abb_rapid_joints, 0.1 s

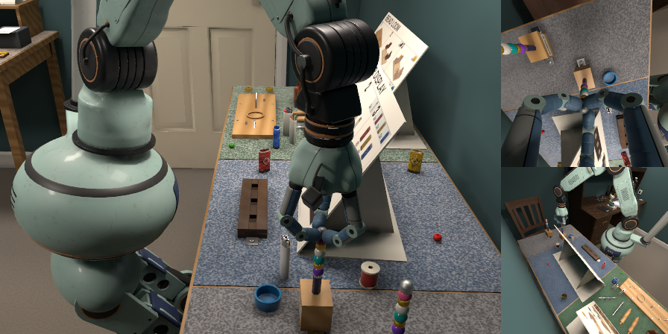R joints 69 28 98 11 51 171, 168 -478 151, 0 0 -100, -38 92 0, 10, tips 0 -13 132, 12 1 131, -9 12 132. Torso joints 248. Base. Camera -106 -951 548, 30 83 -47, 94 -34 0
MoveAbsJ [69.5,27.9,98.0,11.3,51.4,171.3], vmax, fine, tool0;
g_MoveTo 10.2;
Set_thumb [0.0,-12.5,131.8];
Set_index [11.8,1.1,131.4];
Set_middle [-8.8,12.1,131.9];
Set_torso [247.9];
Set_base [0.0,0.0,0.0];

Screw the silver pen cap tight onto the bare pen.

MoveAbsJ [69.4,28.0,98.0,11.3,51.2,171.3], vmax, fine, tool0;
g_MoveTo 11.9;
Set_thumb [0.0,-14.6,131.8];
Set_index [13.8,2.6,131.4];
Set_middle [-10.8,13.6,132.0];
Set_base [-0.1,0.0,0.0];
